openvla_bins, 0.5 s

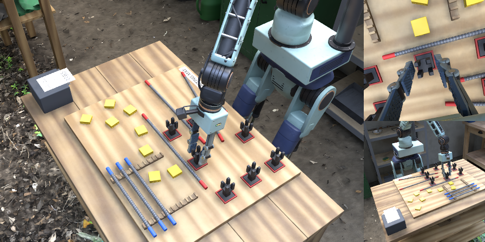R 48 93 1237, -15 74 65, -57 -61 56, 44. Base. Camera 1893, 0 -68 -73

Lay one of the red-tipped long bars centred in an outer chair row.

128 108 110 128 128 128 81 128 128 128
